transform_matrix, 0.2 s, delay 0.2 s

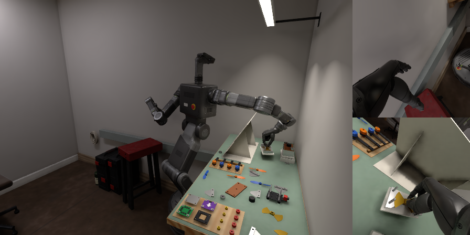R 236 -476 935, 0 0 -100, -48 88 0, 0, tips 15 40 124, 17 54 125, 6 44 65, -10 41 58, -21 40 53. L -100 491 954, 0 0 -100, -100 0 0, 96, tips 15 12 123, 21 -106 124, 4 -106 125, -13 -107 122, -28 -104 102. Base. Camera -978 -1172 1463, 52 81 -25, 84 -54 0
right matrix: -0.879 -0.476 0.003 0.236 -0.476 0.879 -0.001 -0.476 -0.003 -0.002 -1.000 0.935; gripper: 0.000; thumb: 0.015 0.040 0.124; index: 0.017 0.054 0.125; middle: 0.006 0.044 0.065; ring: -0.010 0.041 0.058; little: -0.021 0.040 0.053
left matrix: 0.001 -1.000 0.000 -0.100 -1.000 -0.001 -0.001 0.491 0.001 0.000 -1.000 0.954; gripper: 0.096; thumb: 0.015 0.012 0.123; index: 0.021 -0.106 0.124; middle: 0.004 -0.106 0.125; ring: -0.013 -0.107 0.122; little: -0.028 -0.104 0.102
base: 0.000 0.000 0.000

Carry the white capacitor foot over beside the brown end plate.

right matrix: -0.968 -0.252 0.005 0.228 -0.252 0.968 -0.002 -0.473 -0.004 -0.003 -1.000 0.992; thumb: 0.018 0.065 0.112; index: 0.022 0.027 0.111; middle: 0.006 0.045 0.063; ring: -0.011 0.042 0.056; little: -0.021 0.042 0.051
